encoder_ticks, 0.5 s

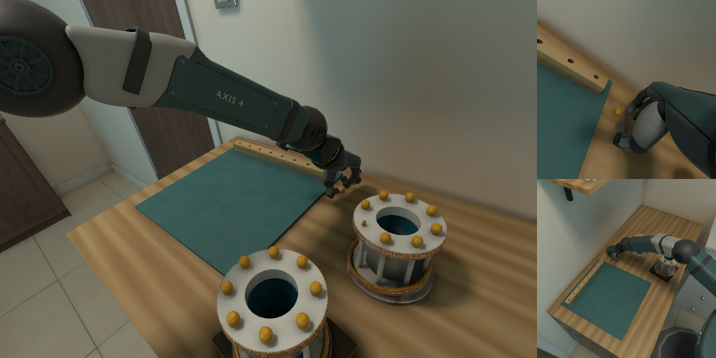R joints 4 67 59 18 0, 808 -36 17, -1 0 -100, 100 -6 -1, 10, tips 17 29 106, 18 65 108, 6 44 74. Torso joints 619. Base. Camera 403 -362 425, 44 70 -57, 79 -61 -13
2092,2807,2721,2247,2043,10,17,29,106,18,65,108,6,44,74,619,0,0,2048

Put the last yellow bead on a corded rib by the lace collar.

2082,2832,2678,2257,1998,10,17,29,106,18,65,107,6,43,74,619,0,0,2048
